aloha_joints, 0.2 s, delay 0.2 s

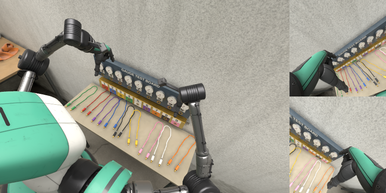R joints 75 57 -29 112 69 -109 36, 459 -286 457, 0 1 -100, 100 0 0, 72, tips 15 -12 123, 15 106 124, 6 43 74, -10 40 66, -21 39 60. L joints 107 34 -55 107 77 -115 64, 423 88 526, -1 0 -100, -100 0 1, 72, tips 15 12 123, 15 -106 124, 6 -43 75, -10 -40 66, -21 -39 60. Torso joints 320. Base. Camera 29 -290 967, 59 24 -77, 48 -88 8
[1.869, 0.600, -0.962, 1.864, 1.342, -2.008, 1.114, 0.75, 0.015, 0.012, 0.123, 0.015, -0.106, 0.124, 0.006, -0.043, 0.075, -0.010, -0.040, 0.066, -0.021, -0.039, 0.060, 1.318, 0.999, -0.507, 1.957, 1.200, -1.904, 0.636, 0.75, 0.015, -0.012, 0.123, 0.015, 0.106, 0.124, 0.006, 0.043, 0.074, -0.010, 0.040, 0.066, -0.021, 0.039, 0.060, 0.320, 0.000, 0.000, 0.000]

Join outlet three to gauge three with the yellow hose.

[1.872, 0.587, -0.969, 1.855, 1.337, -2.008, 1.117, 0.75, 0.015, 0.012, 0.123, 0.015, -0.106, 0.124, 0.006, -0.043, 0.075, -0.010, -0.040, 0.066, -0.021, -0.039, 0.060, 1.307, 1.009, -0.502, 1.953, 1.203, -1.894, 0.627, 0.75, 0.015, -0.012, 0.123, 0.015, 0.106, 0.124, 0.006, 0.043, 0.075, -0.010, 0.040, 0.066, -0.021, 0.039, 0.060, 0.320, 0.000, 0.000, 0.001]
